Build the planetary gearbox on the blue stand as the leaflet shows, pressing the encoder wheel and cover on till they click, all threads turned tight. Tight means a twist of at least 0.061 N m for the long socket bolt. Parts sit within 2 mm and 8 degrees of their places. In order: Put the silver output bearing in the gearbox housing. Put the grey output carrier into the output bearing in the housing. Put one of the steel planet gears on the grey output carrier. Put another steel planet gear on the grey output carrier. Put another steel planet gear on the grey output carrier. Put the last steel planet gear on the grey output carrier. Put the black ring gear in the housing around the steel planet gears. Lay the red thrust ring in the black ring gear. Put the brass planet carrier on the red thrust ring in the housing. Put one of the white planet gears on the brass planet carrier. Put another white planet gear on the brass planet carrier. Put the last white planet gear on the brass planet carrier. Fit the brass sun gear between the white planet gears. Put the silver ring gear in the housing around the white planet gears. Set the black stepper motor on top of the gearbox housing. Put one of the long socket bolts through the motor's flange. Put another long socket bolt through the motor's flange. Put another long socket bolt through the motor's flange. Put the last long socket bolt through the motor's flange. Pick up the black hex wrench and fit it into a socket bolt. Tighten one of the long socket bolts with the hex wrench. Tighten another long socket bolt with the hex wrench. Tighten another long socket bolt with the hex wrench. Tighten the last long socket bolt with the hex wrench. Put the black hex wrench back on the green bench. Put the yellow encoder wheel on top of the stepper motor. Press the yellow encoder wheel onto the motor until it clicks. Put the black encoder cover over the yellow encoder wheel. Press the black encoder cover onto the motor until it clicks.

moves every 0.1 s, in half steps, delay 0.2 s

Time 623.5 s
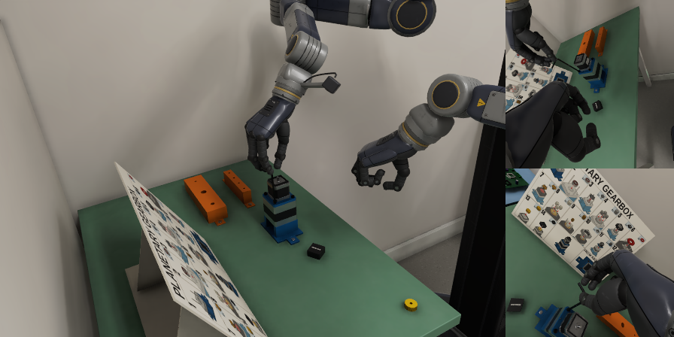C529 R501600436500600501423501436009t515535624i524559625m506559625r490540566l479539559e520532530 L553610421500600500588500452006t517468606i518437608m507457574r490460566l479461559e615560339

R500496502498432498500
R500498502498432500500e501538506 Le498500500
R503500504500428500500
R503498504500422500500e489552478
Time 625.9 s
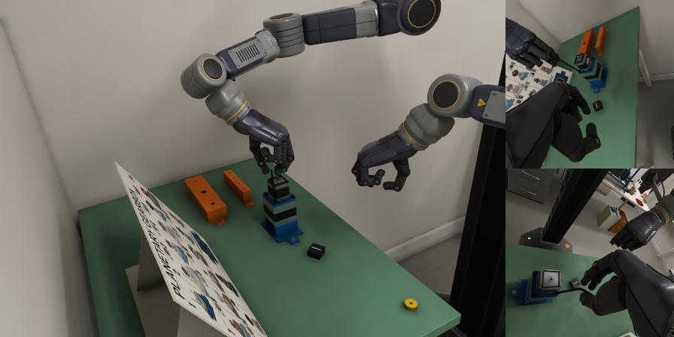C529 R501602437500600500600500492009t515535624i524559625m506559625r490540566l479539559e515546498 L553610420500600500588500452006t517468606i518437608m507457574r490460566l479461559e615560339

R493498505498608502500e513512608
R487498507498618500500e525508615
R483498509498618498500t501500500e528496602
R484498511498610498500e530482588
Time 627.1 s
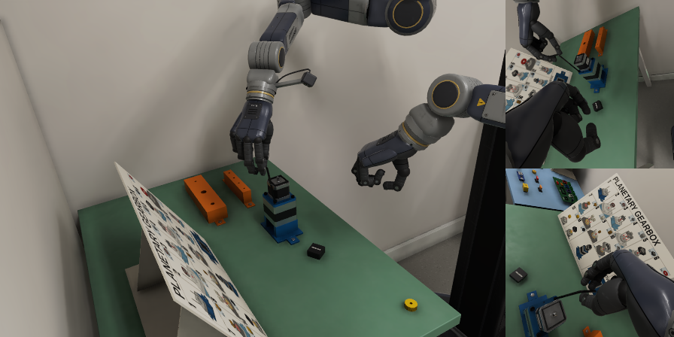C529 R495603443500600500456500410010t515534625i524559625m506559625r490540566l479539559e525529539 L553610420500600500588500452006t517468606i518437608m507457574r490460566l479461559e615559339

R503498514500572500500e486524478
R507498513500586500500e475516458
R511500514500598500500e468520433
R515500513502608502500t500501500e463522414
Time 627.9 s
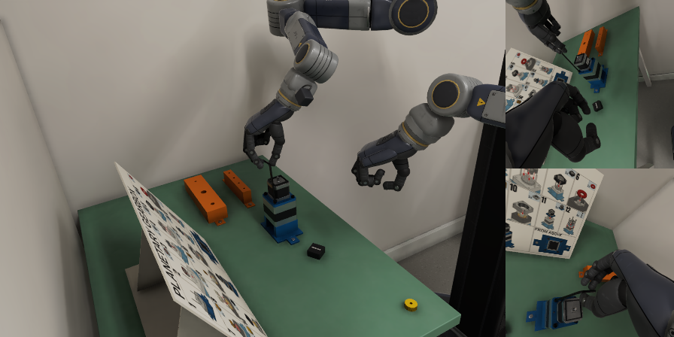C529 R498603448500600499401500517010t515534624i524559625m506560625r490540566l479539559e517538521 L552610420500600500588500452006t517468606i518437608m507457574r490460566l479461559e615559339

R509492502502466500500t500503499i500498500r500500497e504468522
R507486503502422500500r500500497l501501498e514478573
R507482503502396500500t499500500m500499500l500500498e528482600
R507482503500388500500i500501500r500500497l500500498e541480614
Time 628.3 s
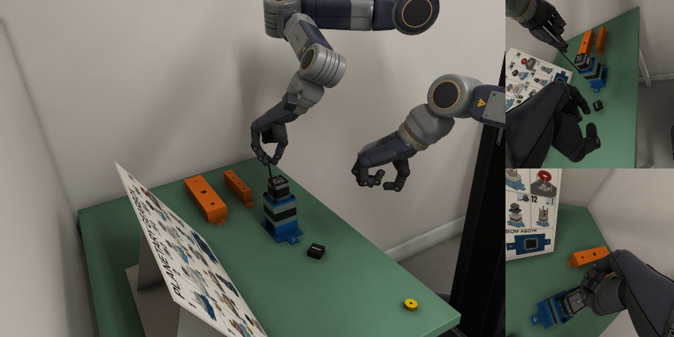C529 R501603449499600499407500537002t516539623i523555624m506556624r490540563l479540556e516536515 L553610420500600500588500452006t517468606i518437608m507457574r490460566l479461559e615559339

R507488503500390500500t500499501m500500501r500501498l500501499e549480604
R504494501500402500500t500499501m500501501r500502500e546482587
R504498501498418500500t500498501r500501502l500500501
R504496501498430500500t500499500i500502500m500502500r500500503l500499502
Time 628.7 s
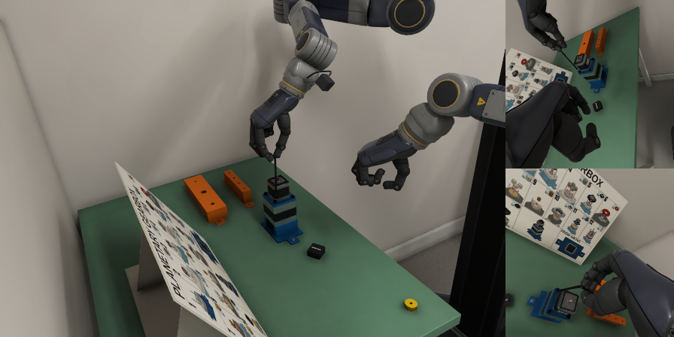C529 R502600449500600501408500460003t515538623i523556625m506556624r490540559l479540554e523531537 L553610421500600500588500452006t517468606i518437608m507457574r490460566l479461559e615559339

R502498502500434498500t500497501i501503501m500503501
R500498502498436498500r500500502l500500502
R500498502498436500500m500501500r500500502l500500502
R503498504498436500500e502538508
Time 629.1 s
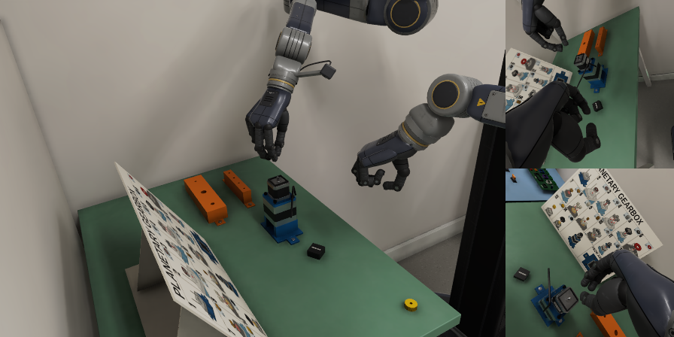C529 R503600450500600501444501417007t515536624i523558625m506558625r490541562l479540555e529528546 L553610420500600500588500452006t517468606i518437608m507457574r490460566l479461559e615559339

R503498504500432500500r500500502l500500502
R502498502500422500500r500500502
R502498502500414500500e475554464
R503500504500404500500r500499501l500499501
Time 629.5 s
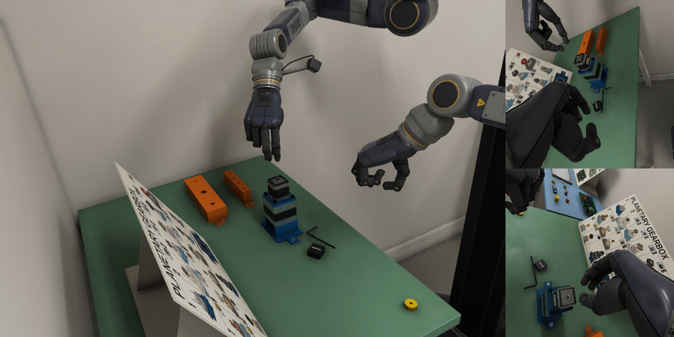C529 R503600450500600500488500401010t515534625i524559626m506559625r490541564l478540558e530536548 L553610420500600500588500452006t517468606i518437608m507457574r490460566l479461559e615560339

R501500504500392502500e456526419
R500500502500384500500e452506399
R498498502500382500500
R500498500502396502500l501500500e465486393
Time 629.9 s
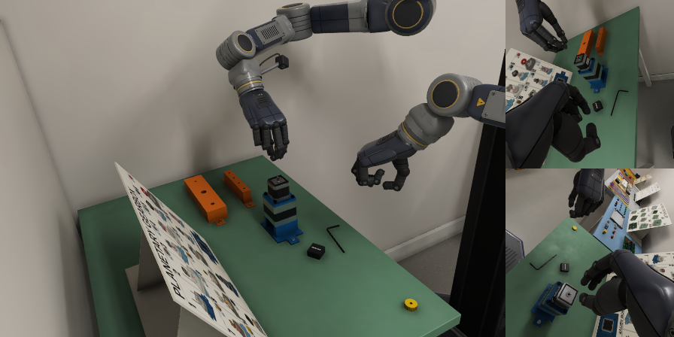C529 R503600451500600500557500418010t515534625i524559626m506559625r490540566l478539559e523546537 L552610421500600500588500452006t517468606i518437608m507457574r490460566l479461559e615560339

R500500500502416502500
R500498502502446502500
hold
hold
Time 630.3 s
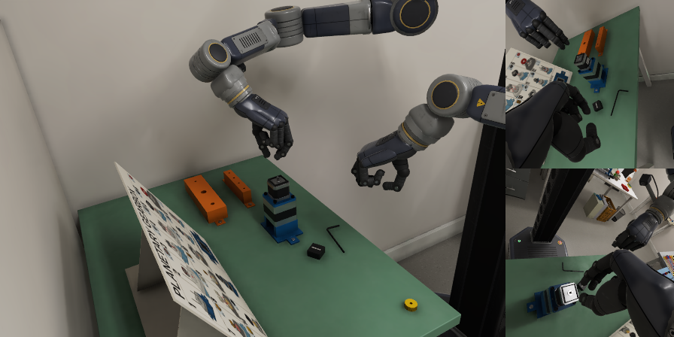C529 R502599451500600499598500480010t515534625i524559626m506559625r490540566l479539559e516544516 L552610420500600500588500452006t517468606i518437608m507457574r490460566l479461559e615560339

hold
hold
R502494500
R502488500500504500500
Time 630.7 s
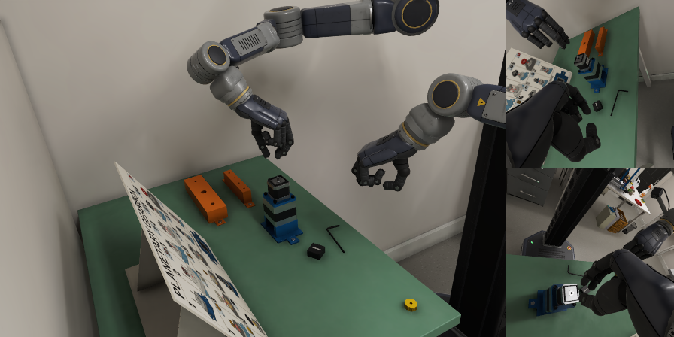C529 R502599451500600500599500489010t515534625i524559626m506559625r490540566l479539559e515544514 L553610421500600500588500452006t517468606i518437608m507457574r490460566l479461559e615560339

R508490500500522500500
R516496499500546502500e509502545
R522500496498570500500e518504572
R523498491498586500500e527510584
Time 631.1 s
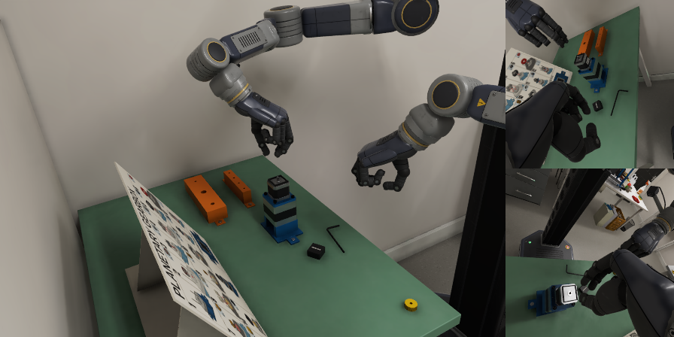C529 R502598451500600500598500482010t515534625i524559626m506559625r490540566l479539559e516544515 L553610420500600500588500452006t517468606i518437608m507457574r490460566l479461559e615560339

R522498488500594500500e533508585
R519498484498592500500e533500575
R515498483498580500500e527492556
R511498486498562500500e519486537
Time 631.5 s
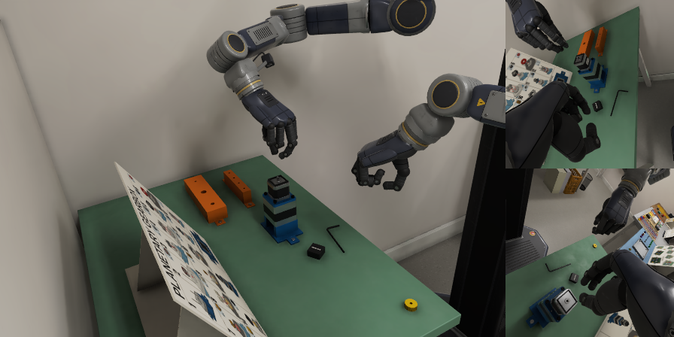C529 R506598449499600501571501430010t515534625i524559626m506559625r490540566l479539559e521545532 L553610421500600500588500452006t517468606i518437608m507457574r490460566l479461559e615559339

R506498491498534500500e510488518
hold
hold
hold
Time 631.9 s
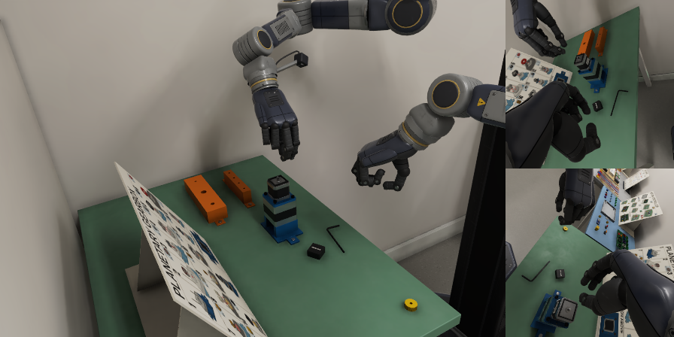C529 R509598446500600500533500406010t515534625i524559626m506559625r490540566l479539559e525542541 L553610420500600500588500452006t517468606i518437608m507457574r490460566l479461559e615559339

R505498495500524500500
R506498489500548500500
R505498485500558500500e505450507
R503498483498560500500e504420497
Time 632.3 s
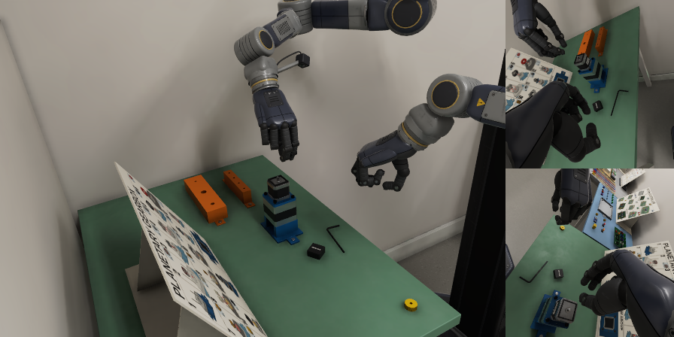C529 R508598446500600500526500403010t515534625i524559626m506559625r490540566l479539559e526541542 L552610420500600500588500452006t517468606i518437608m507457574r490460566l479461559e615559339

R503498483498560500500e499430484
R503500483500560500500e495466483
R501500484500560500500e489508484
R497500484500562500500e482542483
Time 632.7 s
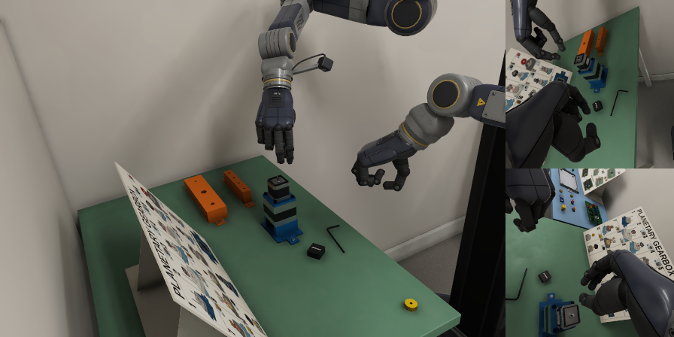C529 R509598442500600500482500402010t515534625i524559626m506559625r490540566l479539559e527528542 L553610420500600500588500452006t517468606i518437608m507457574r490460566l479461559e615559339

R491496485498562500500e480540471
R491498487498558500500e479522465
R496498493500538502500
R499498496500516502500
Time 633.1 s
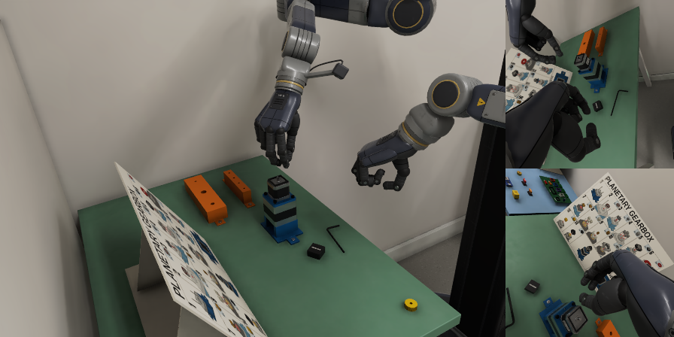C529 R508598439500600500441500419010t515534625i524559626m506559625r490540566l479539559e524532538 L552610420500600500588500452006t517468606i518437608m507457574r490460566l479461559e615560339

hold
hold
hold
R502498502
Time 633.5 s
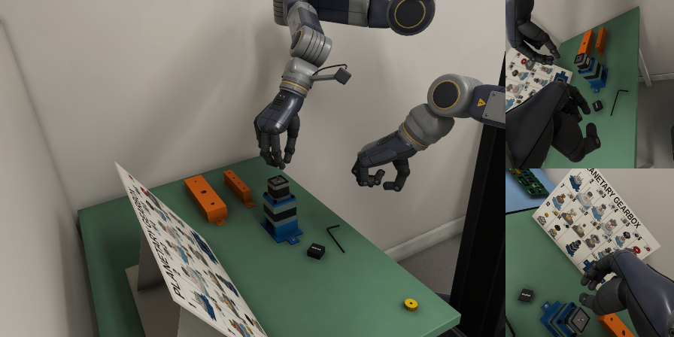C529 R507598438499600500428499431010t515534625i524559626m506559625r490540566l479539559e522533534 L553610420500600500588500452006t517468606i518437608m507457574r490460566l479461559e615559339

Ri500502500
Rt499492501i499511502m499495495
Rt500477502i498526503m499484480
Rt500464500i496536500m499483462
Rt501463497i493534496m501492458
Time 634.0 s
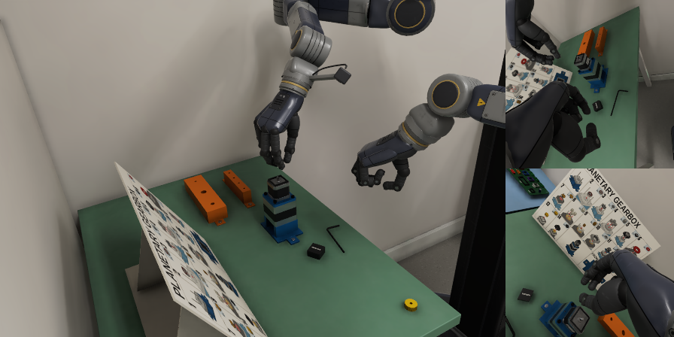C529 R507598438499600500428500431013t515532625i524562626m506558624r490540566l479539559e522533534 L553610420500600500588500452006t517468606i518437608m507457574r490460566l479461559e615559339

Rm501500474
Ri495509497m501501490
Rt500496499m500501496
hold
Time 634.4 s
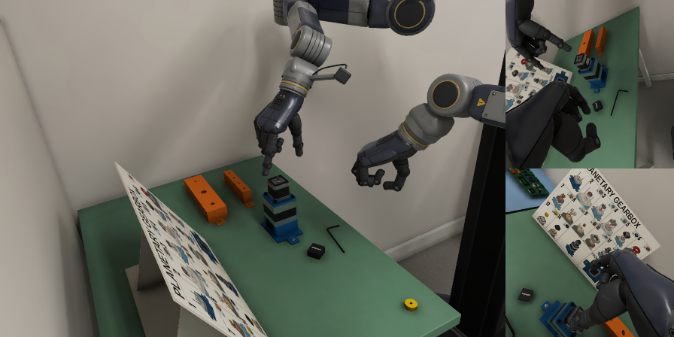C529 R507598438499600500428500431066t515492624i517604625m506543578r490540566l479539559e522533534 L553610420500600500588500452006t517468606i518437608m507457574r490460566l479461559e615559339

R507500503t500510501i500494501 L498500498
R520504506500504500500t500511502i500489502 L484500493
R536514509500508500500t500514501i500488501 L466498482
R553536512500512500500i500487494 L443500470
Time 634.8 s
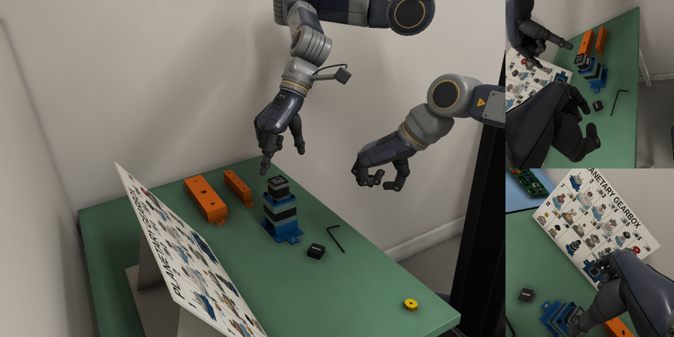C529 R507598438499600500428500431069t515489623i515604624m506544574r490540566l479539559e522533534 L552610420500600500588500452006t517468606i518437608m507457574r490460566l479461559e615559339

R558558515500516500500i500489489 L426500464
R554574514500522500500t500501497i501488483e491560475 L414500458
R547584513500528500500t500506492i501490488e491568465 L412498456
R541592510500530500500t500511484i501489494e497582462 L419500459
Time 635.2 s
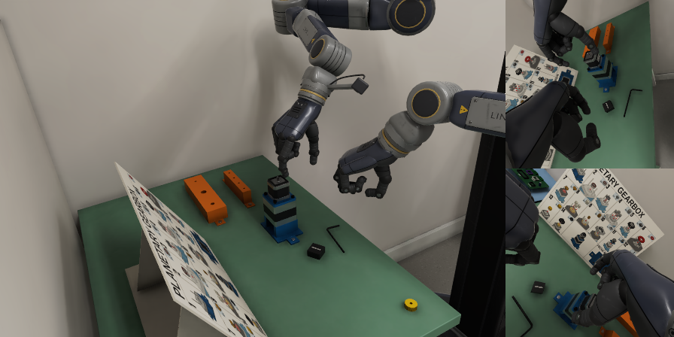C529 R517605440499600500422499438045t515504625i515585620m506544574r490540566l479539559e521540533 L541610414500600500588500452006t517468606i518437608m507457574r490460566l479461559e612557340

R536596509500528500500t500510485i501490499e505586462 L432498466
R532598508502526500500t501510489i502488500e510582466 L453498477
R530594508500522500500t502509496i501495500e517576470 L473498487
R526588507500520500500t501510499i500495500e522570475 L491500494
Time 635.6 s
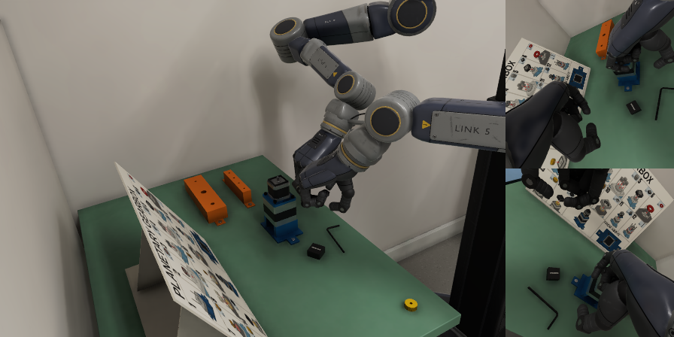C529 R526625443500600500410500456027t516515611i517571608m506544574r490540566l479539559e521557526 L523610406501600500588500452006t517468606i518437608m507457574r490460566l479461559e605555342

R522574506500518500500t501510500i500497500e520556480
R515552503500512500500
R509532502500506500500t500499499i501497499
Rt500502497i501492496m500500499r500501498l500500499
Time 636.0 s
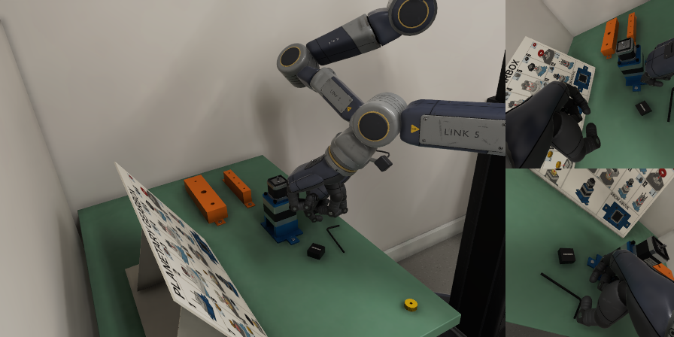C529 R531644444500600500405500470012t517526607i518564608m506543574r490540566l479539559e525572521 L519610404500600500588500452006t517468606i518437608m507457574r490460566l479461559e603555343

Rt500502500i500499500m500500501r499500500l500500501
Rm500500501r500500501l500500501
Rt500501501i500501501m500500501r500500501
Rt500502500i500501500
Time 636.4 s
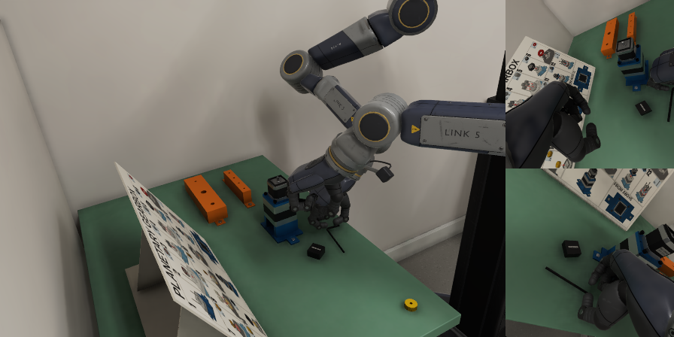C529 R532649444500600500404500473006t517530605i519558606m506543573r490540565l479539559e526575520 L519610404500600500588500452006t517468606i518437608m507457574r490460566l479461559e603555343

hold
Rt500501500 L500498502
hold
L502498502
hold
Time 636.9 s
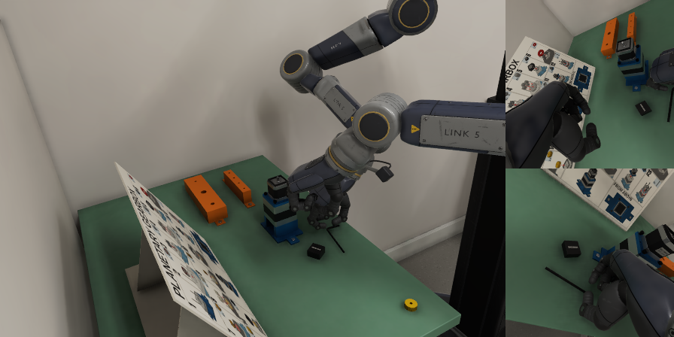C529 R532649444500600500404500473005t517532606i518561608m506543574r490540566l479539560e526575520 L519610404500600500588500452006t517468606i518437608m507457574r490460566l479461559e603555343

hold
R502510502500502502500
R502520502
R502524500
R502520500
R502512502
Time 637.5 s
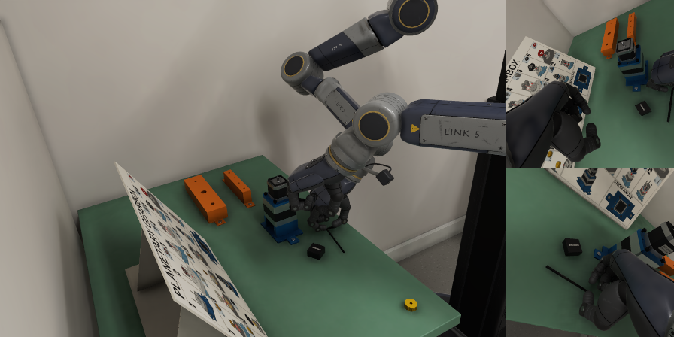C529 R532651444500600500404500474005t517532606i518561608m506543574r490540566l479539560e527576520 L519610404500600500588500452006t517468606i518437608m507457574r490460566l479461559e603555343

hold
hold
Rt500504500i500496500
Rt500505500
Ri500496500
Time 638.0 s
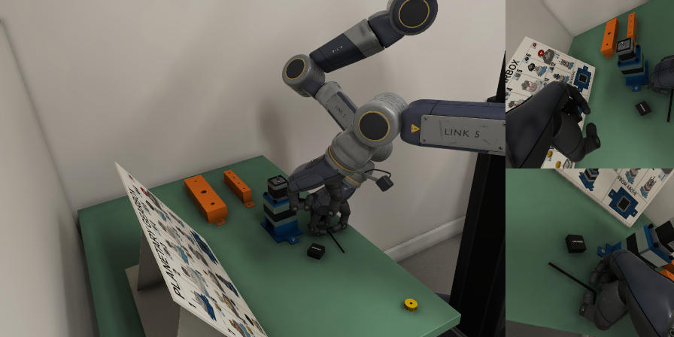C529 R532654444500600500404500473005t517533606i518561607m506543574r490540566l479539560e528578519 L519610404500600500588500452006t517468606i518437608m507457574r490460566l479461559e603555343

Ri500496500
Ri500496500
Rt500501500i500496500
Rt500502500i500496500
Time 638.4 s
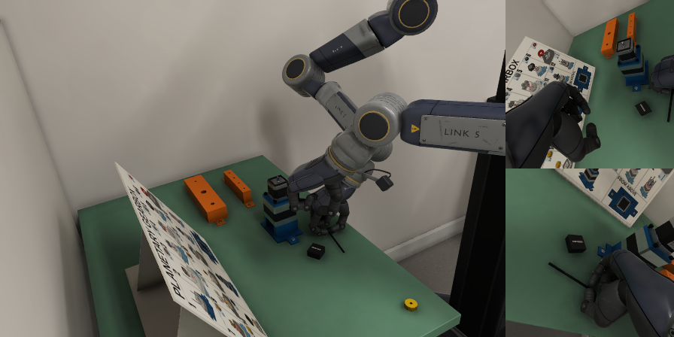C529 R532654444500600500404500473000t517537606i519557607m506543574r490540566l479539560e528578519 L519610404500600500588500452006t517468606i518437608m507457574r490460566l479461559e603555343

Rt500504500
Rt500500499i500499500
Rt501502498i501498498m500500499r500500499l500500499
Ri501497498m500500497r500500497l500500497
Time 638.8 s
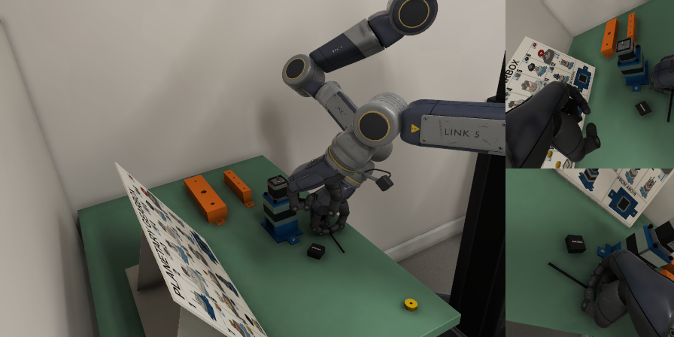C529 R532654444499600500404499473000t517538607i519554608m506543574r490540566l479539560e528577519 L519610404500600500588500452006t517468606i518437608m507457574r490460566l479461559e603555343

Rl501500497
Rt500503499m500500497r500500497
Rm500500497r500500497l501500497
Rm500500497
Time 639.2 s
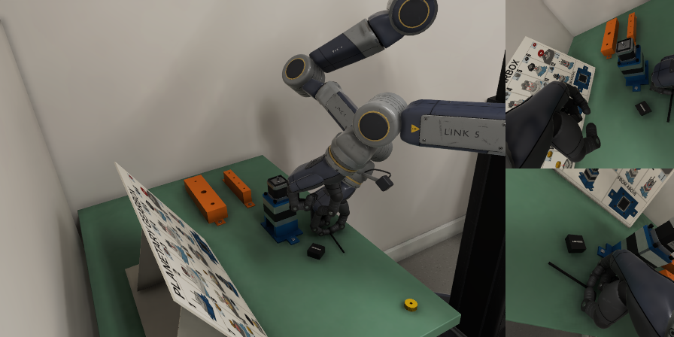C529 R532654444500600500404500473000t518538606i519553607m506543572r490540564l479539558e528577519 L519610404500600500588500452006t517468606i518437608m507457574r490460566l479461559e603555343

R500498500m500500497r500501498 L502500500500502500500
R500486500m500501498r500501498l500501499 L505500493500510500500
R500474500e490486500 L509498486500520500500
R498466500502498502500 L514498479500526500500
